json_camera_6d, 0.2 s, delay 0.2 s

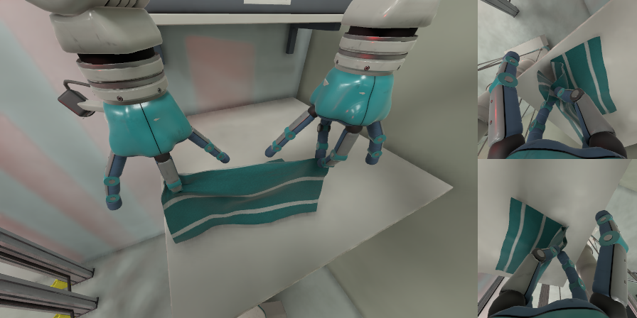R 134 -5 256, 1 74 67, -10 67 -73, 0, tips 0 -4 124, 75 0 122, 0 9 123, -83 0 119. L -96 30 235, 0 74 68, -51 -58 63, 0, tips 0 3 122, 75 0 122, 0 -8 122, -85 0 118. Base. Head -6 42. Camera 298, 0 -74 -67
{"right": {"position": [0.134, -0.005, 0.256], "rotation": [0.995, 0.060, -0.075, -0.096, 0.672, -0.734], "gripper": 0.000, "thumb": [0.000, -0.004, 0.124], "index": [0.075, 0.000, 0.122], "middle": [0.000, 0.009, 0.123], "ring": [-0.083, 0.000, 0.119]}, "left": {"position": [-0.096, 0.030, 0.235], "rotation": [-0.860, 0.345, -0.377, -0.511, -0.582, 0.633], "gripper": 0.000, "thumb": [0.000, 0.003, 0.122], "index": [0.075, 0.000, 0.122], "middle": [0.000, -0.008, 0.122], "ring": [-0.085, 0.000, 0.118]}, "base": [0.000, 0.000, 0.000], "head": [-0.104, 0.734]}

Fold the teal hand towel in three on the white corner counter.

{"right": {"position": [0.122, -0.004, 0.329], "rotation": [0.995, 0.060, -0.075, -0.096, 0.671, -0.735], "gripper": 0.000, "thumb": [0.000, 0.024, 0.101], "index": [0.076, 0.000, 0.121], "middle": [0.000, -0.029, 0.090], "ring": [-0.083, 0.000, 0.119]}, "left": {"position": [-0.109, 0.027, 0.304], "rotation": [-0.859, 0.345, -0.378, -0.512, -0.581, 0.633], "gripper": 0.000, "thumb": [0.000, -0.023, 0.101], "index": [0.075, 0.000, 0.122], "middle": [0.000, 0.028, 0.091], "ring": [-0.086, 0.000, 0.117]}, "base": [0.000, 0.000, 0.001], "head": [-0.104, 0.733]}
